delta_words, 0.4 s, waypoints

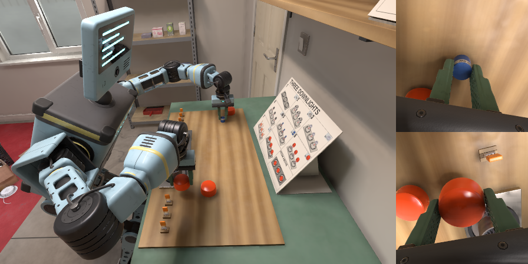R -102 566 515, 0 100 -1, -100 0 2, 56. L 85 606 988, -1 100 0, -100 -1 3, 23. Base. Camera 643, -5 57 82, 100 8 0

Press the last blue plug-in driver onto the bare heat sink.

R right 0 tipaway 0 close 10 L left 18 up 17 near 21 tipaway 0 close 23 B500500500
